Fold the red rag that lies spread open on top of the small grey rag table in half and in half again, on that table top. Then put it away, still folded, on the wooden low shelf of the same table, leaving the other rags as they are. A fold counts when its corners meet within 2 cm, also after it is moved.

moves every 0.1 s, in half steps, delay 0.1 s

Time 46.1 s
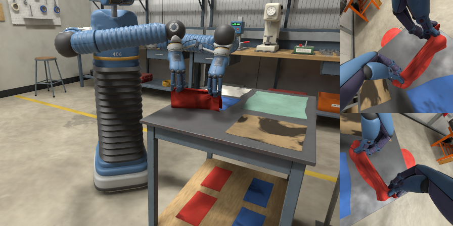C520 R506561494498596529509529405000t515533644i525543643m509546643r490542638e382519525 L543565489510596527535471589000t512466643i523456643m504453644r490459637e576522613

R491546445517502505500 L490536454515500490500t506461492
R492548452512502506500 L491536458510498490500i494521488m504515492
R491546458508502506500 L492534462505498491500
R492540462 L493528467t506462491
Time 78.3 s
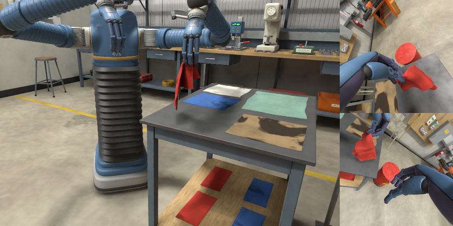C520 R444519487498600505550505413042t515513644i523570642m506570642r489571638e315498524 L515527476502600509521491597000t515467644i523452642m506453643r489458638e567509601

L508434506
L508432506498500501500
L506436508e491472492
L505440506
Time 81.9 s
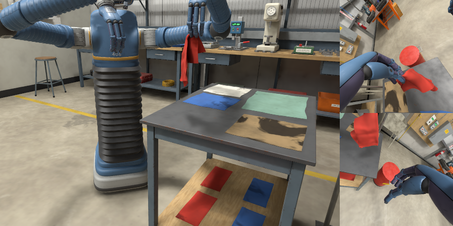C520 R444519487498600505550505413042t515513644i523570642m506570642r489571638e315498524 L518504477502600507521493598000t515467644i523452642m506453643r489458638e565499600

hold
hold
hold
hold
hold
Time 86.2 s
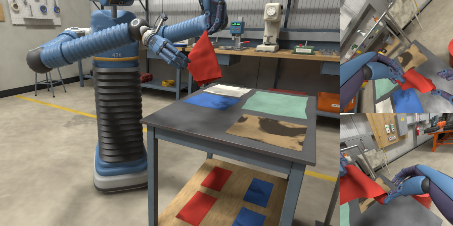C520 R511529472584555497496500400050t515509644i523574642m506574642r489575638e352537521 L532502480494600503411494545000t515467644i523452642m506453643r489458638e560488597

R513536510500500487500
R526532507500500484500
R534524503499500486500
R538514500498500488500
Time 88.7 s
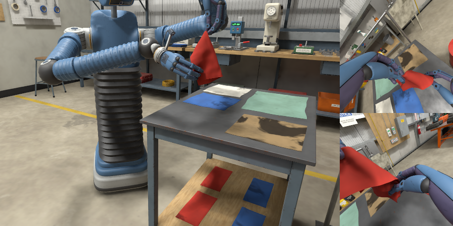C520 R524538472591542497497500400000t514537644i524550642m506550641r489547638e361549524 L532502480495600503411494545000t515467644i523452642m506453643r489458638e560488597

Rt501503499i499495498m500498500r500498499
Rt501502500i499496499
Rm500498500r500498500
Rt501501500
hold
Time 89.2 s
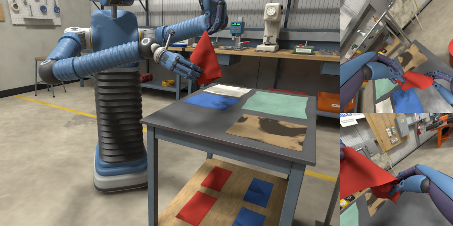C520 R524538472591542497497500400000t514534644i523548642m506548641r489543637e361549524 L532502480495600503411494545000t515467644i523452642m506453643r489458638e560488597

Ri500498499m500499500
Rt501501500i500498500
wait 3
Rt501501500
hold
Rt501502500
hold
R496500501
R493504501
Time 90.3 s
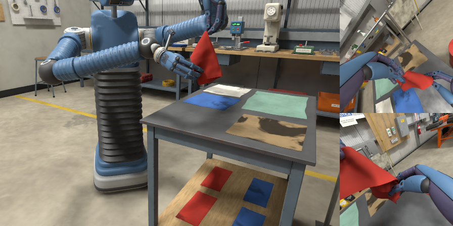C520 R524538472591542497497500400000t514532644i523547643m506548642r489542638e361549524 L532502480495600503411494545000t515467644i523452642m506453643r489458638e560488597

R490510500
R488514502
R487516503
R488516502
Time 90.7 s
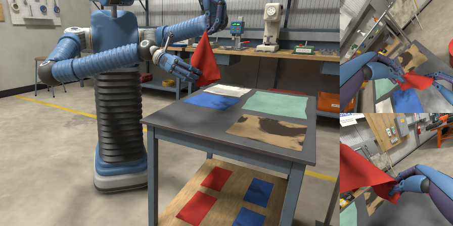C520 R523541472591542497496500400000t514532644i523547643m506548642r489542638e359552524 L532502480495600503411494545000t515467644i523452642m506453643r489458638e560488597

R488516502
R490516503
R490518503
R488518502
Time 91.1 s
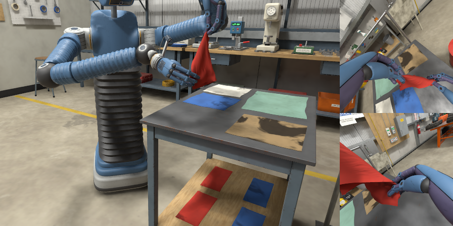C520 R521545472591542497497500400000t515532644i523547643m506548642r489542638e357555525 L532502480495600503411494545000t515467644i523452642m506453643r489458638e560488597

R488516502
R488514502
R491512502
R493508501
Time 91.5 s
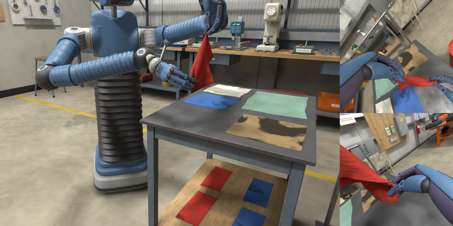C520 R519549472591542497496500400000t516532644i523548643m506548642r489542638e355557525 L532502480495600503411494545000t515467644i523452642m506453643r489458638e560488597

hold
hold
hold
hold
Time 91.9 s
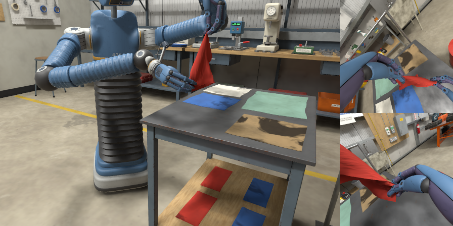C520 R518550472591542497497500400000t516532644i523548643m506548642r489542638e354557525 L532502480495600503411494545000t515467644i523452642m506453643r489458638e560488597

hold
hold
hold
hold
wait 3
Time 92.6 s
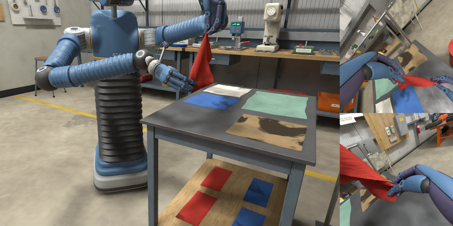C520 R518550472591542497497500400000t516532644i523548643m506548642r489542638e354557525 L532502480495600503411494545000t515467644i523452642m506453643r489458638e560488597

hold
R496500501
R494502502
R493506501
R493508501
R494510499
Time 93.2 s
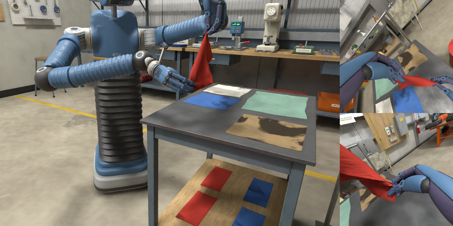C520 R518552472591542497497500400001t516532644i523548643m506548642r489542638e354558525 L532502480495600503411494545000t515467644i523452642m506453643r489458638e560488597

R494508499
R493508501
R493508501
R493508501
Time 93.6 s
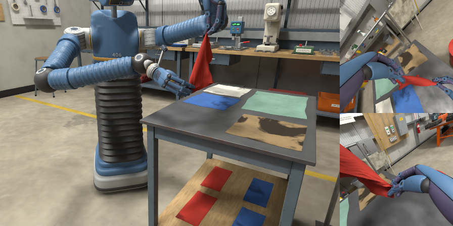C520 R517555472591542497497500400001t516532644i523548643m506548642r489542638e353560526 L532502480495600503411494545000t515467644i523452642m506453643r489458638e560488597

R492508499
R492510499
R493510501
R493508501
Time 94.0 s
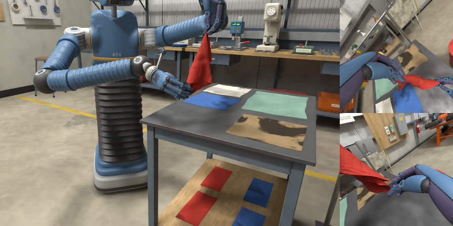C520 R516557472591542497497500400000t515532644i523547643m506548642r489542638e352561526 L532502480495600503411494545000t515467644i523452642m506453643r489458638e560488597

R494506499 Le496500495
R494506499
R493502501
R486500501t500498500i500503499m500504500r500505500
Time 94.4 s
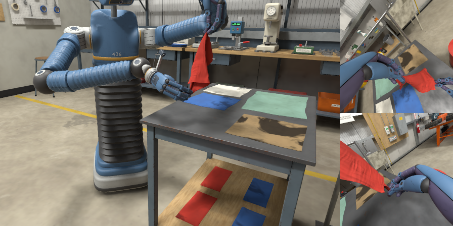C520 R515559471591542497497500400000t515533644i523547643m506547642r489542638e351562527 L532502480495600503411494545000t515467644i523452642m506453643r489458638e560487598

R480490501t500493501i500509500m500510501r500509499
R470482501t500489501i500513500m500513501r500515500
R463478505t500490500i500511500m500510500r500510499
R464480503r500511500
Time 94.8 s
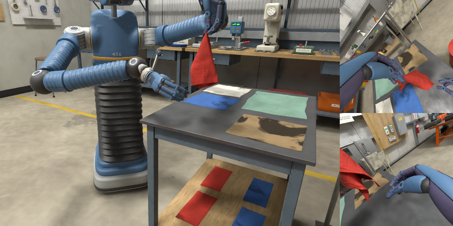C520 R509557471591542497496500400022t515523645i523560642m506560642r489556637e345561527 L532502480494600503411494545000t515467644i523452642m506453643r489458638e560487597

R473486502
hold
hold
hold
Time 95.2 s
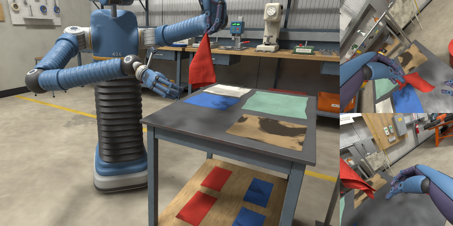C520 R506556472591542497497500400025t515522644i523561642m506562642r489563637e342561527 L532502480495600503411494545000t515467644i523452642m506453643r489458638e560487598

hold
hold
hold
hold
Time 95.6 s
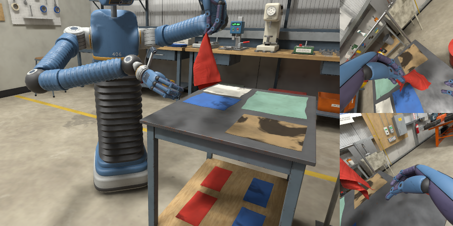C520 R506556471591542497497500400025t515522644i523561642m506562642r489563637e342561527 L532502480494600503411494545000t515467644i523452642m506453643r489458638e560487598

hold
hold
hold
hold
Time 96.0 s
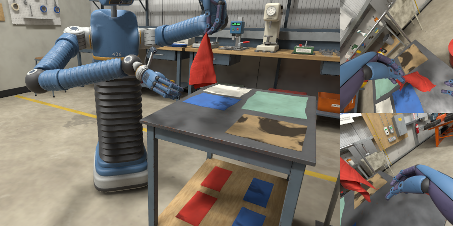C520 R506556471591542497497500400025t515522644i523561642m506562642r489563637e342561527 L532502480494600503411494545000t515467644i523452642m506453643r489458638e560487598

hold
hold
hold
hold
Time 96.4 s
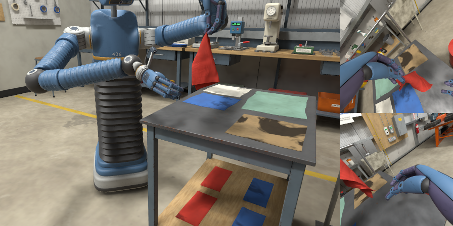C520 R506556471591542497497500400025t515522644i523561642m506562642r489563637e342561527 L532502480494600503411494545000t515467644i523452642m506453643r489458638e560487598

hold
hold
hold
hold
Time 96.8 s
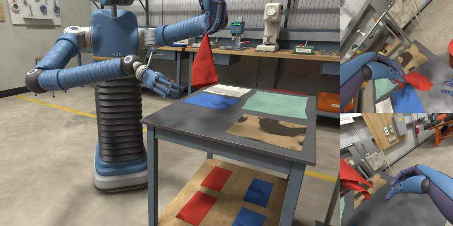C520 R506556471591542497497500400025t515522644i523561642m506562642r489563637e342561527 L532502480494600503411494545000t515467644i523452642m506453643r489458638e560487598

hold
hold
hold
hold
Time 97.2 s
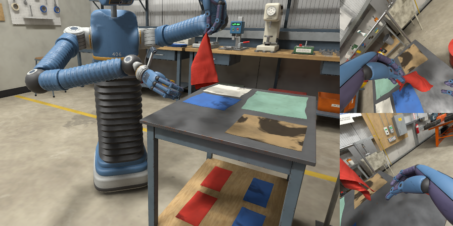C520 R506556471591542497497500400025t515522644i523561642m506562642r489563637e342561527 L532502480494600503411494545000t515467644i523452642m506453643r489458638e560487598

hold
hold
hold
hold
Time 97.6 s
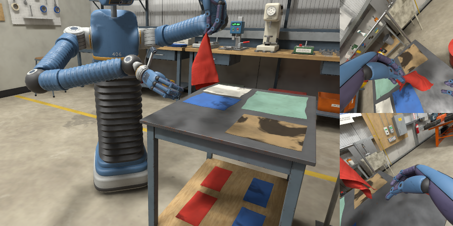C520 R506556471591542497497500400025t515522644i523561642m506562642r489563637e342561527 L532502480494600503411494545000t515467644i523452642m506453643r489458638e560487598

hold
hold
hold
hold
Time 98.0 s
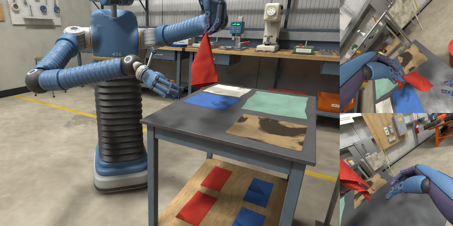C520 R506556471591542497497500400025t515522644i523561642m506562642r489563637e342561527 L532502480494600503411494545000t515467644i523452642m506453643r489458638e560487598

hold
hold
hold
hold
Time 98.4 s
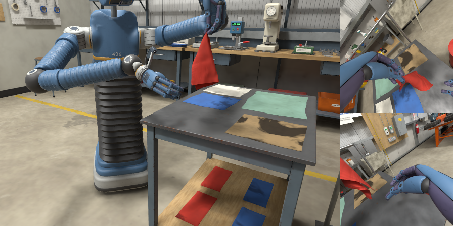C520 R506556471591542497497500400025t515522644i523561642m506562642r489563637e342561527 L532502480494600503411494545000t515467644i523452642m506453643r489458638e560487598

hold
hold
hold
hold
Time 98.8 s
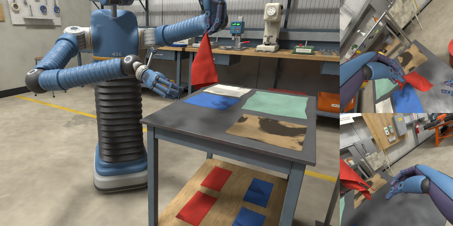C520 R506556471591542497497500400025t515522644i523561642m506562642r489563637e342561527 L532502480494600503411494545000t515467644i523452642m506453643r489458638e560487598

hold
R501496504501496494500t500501500r500499500
R505500506500492487500t499500500i500499500m500499500
R512504508501488479500
R516504510503486472500
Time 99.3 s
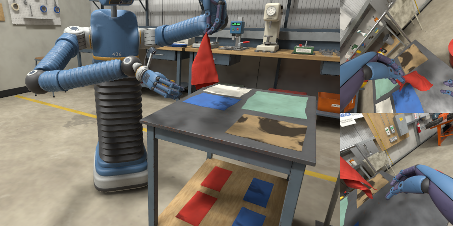C520 R507556472592538499499500400024t515522644i523561642m506561642r489562637e342563527 L532502480494600503411494545000t515467644i523452642m506453643r489458638e560487598

R517504512504484471500
R519506513503482469500
R520504512503482469500e521546522
R520506512503482472500e527548524
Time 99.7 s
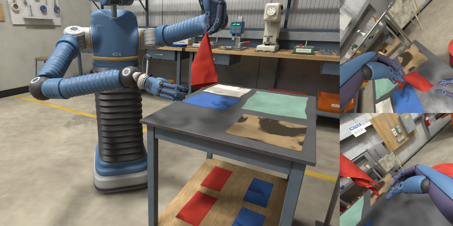C520 R512557475598516513513501401024t514522644i523561642m506561642r489562637e344574532 L532502480495600503411494545000t515467644i523452642m506453643r489458638e560487598

R516504510501486476500
R508502506502492480500
R504498505501496489500
hold
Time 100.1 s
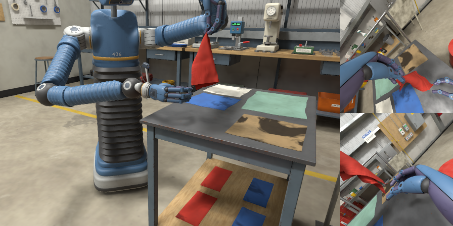C520 R515557477598500522522500402024t514522644i523561642m506561642r489562637e348580535 L532502480494600503411494545000t515467644i523452642m506453643r489458638e560487598

hold
hold
R501496504506502498500t500502500i500499500m500499500r500499500e515514509
R504496505515504496500t501503500r500498500e525534521
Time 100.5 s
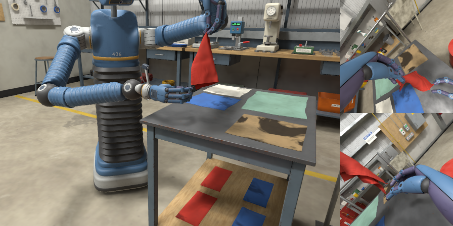C520 R516557477598500522522500402024t514522644i523561642m506561642r489562637e348580535 L532502480495600503411494545000t515467644i523452642m506453643r489458638e560487598

R508498506524506491500t501508500i499497499e538556536
R508496506530508489500t500501500i499500500e547564545
R508496506531508488500i500500501m500499500e549564548
R509494505531508488500e551556546
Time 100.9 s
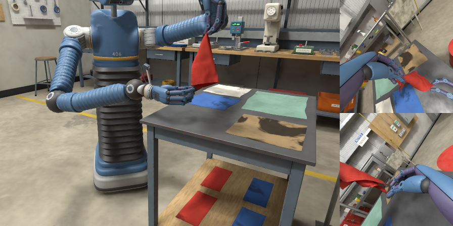C520 R518557478598489516518519403019t515525644i523559642m506560642r489560637e356594544 L532502480494600503411494545000t515467644i523452642m506453643r489458638e560487598

R511496507528508490500e550546542
R512492506522508492500e546532535
R517488505513504494500
R519488505
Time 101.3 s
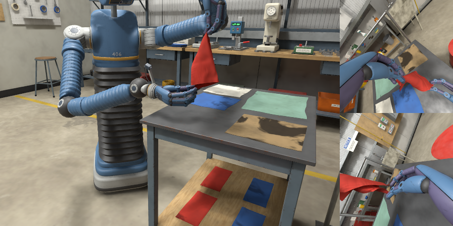C520 R520556478598481509515533407020t515524644i523559643m506559642r489560637e363601551 L532502480494600503411494545000t515467644i523452642m506453643r489458638e560487597

R515488503
R511490504500502500500
hold
hold
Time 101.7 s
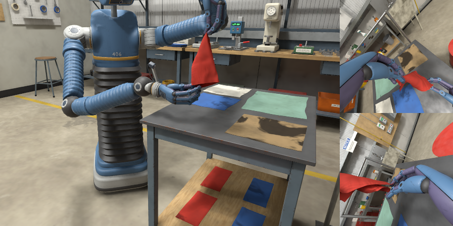C520 R524554478598480508514534407020t515524644i523559643m506559642r489560637e368601552 L532502480495600503411494545000t515467644i523452642m506453643r489458638e560487597

R498496501
Rt500501500i500497500m500499501r500499501
Rt500505500i500494500m500496501r500496500
Ri500494499m500495500r500495500
Rt500504499i500494499m500494499r500495500
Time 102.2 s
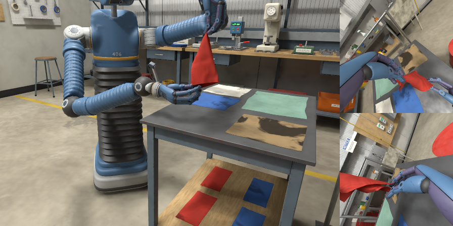C520 R524554478598480508514534407014t515527644i523555643m506556643r489557637e369601552 L532502480495600503411494545000t515467644i523452642m506453643r489458638e560487597

Rt500504500i500494500m500494500r500495500
Rt500504499m500495500r500495500
Rt500505499i500495500m500495500r500495500
Ri500494500m500495500r500495500
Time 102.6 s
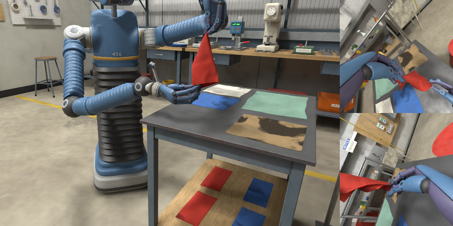C520 R524554478598480508514534407002t515532644i523548643m506549642r489551637e369601552 L532502480494600503411494545000t515467644i523452642m506453643r489458638e560487597

Rt500505500i500494500m500495500r500495500
Rt500505500i499493499m500494500r500495500
Rt500503500i498496498m500499499r500495500
Rt501508500i498494497m500498498
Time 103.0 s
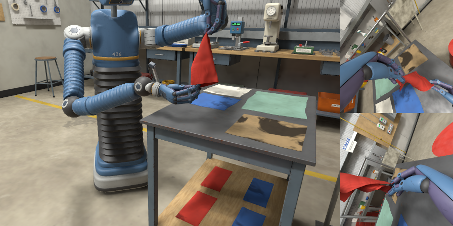C520 R524554478598480508514534407000t515533644i524545644m506545643r489544638e369601552 L532502480494600503411494545000t515467644i523452642m506453643r489458638e560487597

Rt501511499i498493496
Rm500497498
hold
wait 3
R491490502498498504500 L498498501498502501500
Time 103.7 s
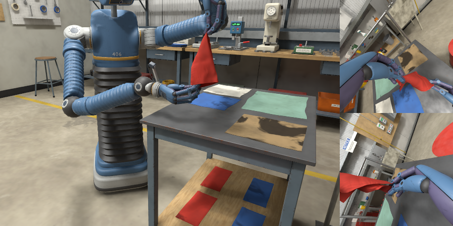C520 R524554478598480508514534407000t515534644i525546643m506546643r489542637e369601552 L532502480494600503411494545000t515467644i523452642m506453643r489458638e560487597

R484486503495494509500 L503500500498504501500
R473478502491492518500 L508502501498506501500
R466470502489488527500 L513504500497506503500
R460466504487486531500 L516506500495508504500
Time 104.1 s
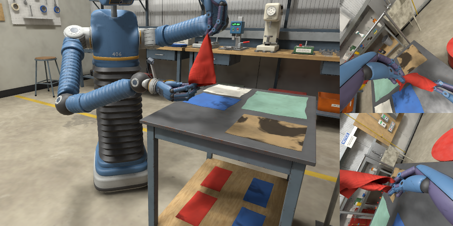C520 R520552479599493514515531406000t515534644i525546643m506546643r489542637e359591543 L534503480493600502413493549000t515467644i523452642m506453643r489458638e562489599

R457464504485486533500 L516508500494510502500
R461464506487486534500 L514508501494510502500
R465458505485486535500 L515508503493508504500
R471454506485486535500 L517510505491508508500
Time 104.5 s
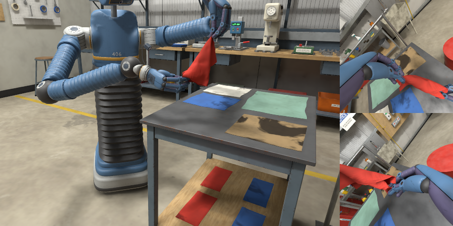C520 R512546480596519523518525405000t515534644i525546643m506546643r489542637e347570530 L537506479491600498417493555000t515467644i523452642m506453643r489458638e566492603

R475452505487486534500 L519510505489510509500
R479452506488486536500 L521510506488510510500
R481450508488486536500 L518510506488508510500e523524525
R479450509488488536500 L518510506489508509500
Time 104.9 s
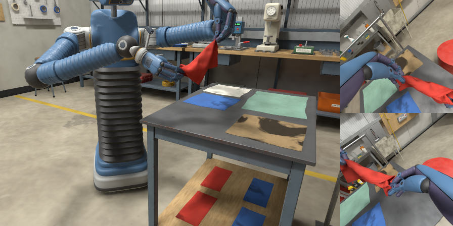C520 R507539481587542528520522405000t515534644i525546643m506546643r489542637e344554524 L541508480484598492421492560000t515467644i523452642m506453643r489458638e570496607

R478450508487488534500 L515506506488508507500
R479448506487488534500 L515508506486510509500
R482452510487488534500 L516510507488510510500
R485452510485488535500 L513512510487508513500
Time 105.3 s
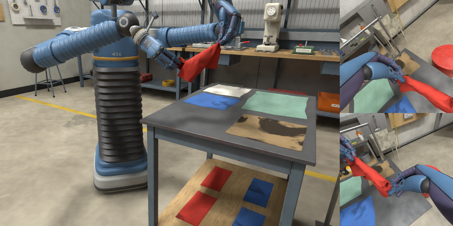C520 R502531483571564530523519405000t515534644i525546643m506546643r489542637e345535520 L545511480478596485425493566000t515467644i523452642m506453643r489458638e575501614

R489452509485490535500 L507512512486508514500
R492450509484492534500i497493497 L503510516486508514500
R495452509484492534500 L500512518484508515500
R496450508482492535500 L498512520484508518500
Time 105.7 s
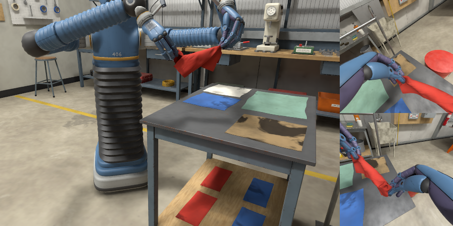C520 R500523484550583526526514405000t514534644i524546644m506546643r489542637e350518519 L546514482467592477430493571000t515467644i523452642m506453643r489458638e580507622

R496452508481492534500 L498516520484508518500
R496452511483492532500 L498514520484508518500
R496454511484492534500 L497514518484508518500e517530540
R498452510482492535500 L497514518484508518500
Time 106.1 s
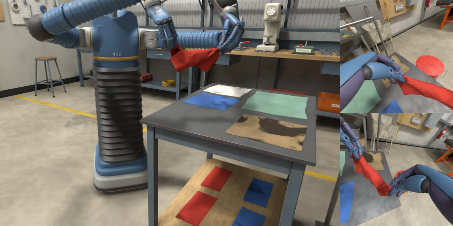C520 R498513485523596516529509405000t514535643i524546644m506546642r489542637e361497522 L545518486452582468436492577000t515467644i523452642m506453643r489458638e586516633

R498454510481492534500 L495514519484508518500
R500458510480492532500 L488516517485508517500
R500460510480494532500 L481516515488510517500
R503462510480496532500 L474516516490510519500
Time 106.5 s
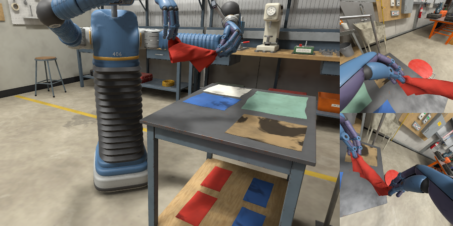C520 R497506486502600504533504406000t514535643i524546644m506546642r489542637e368486525 L543521489442573464441493581000t515467644i523452642m506453643r489458638e589520640

R504464507480496532500 L473514517487510519500
R505466509480496532500 L470514517488510517500
R503466510477496532500 L471514516488510517500
R502466509478496531500 L470514514488510517500
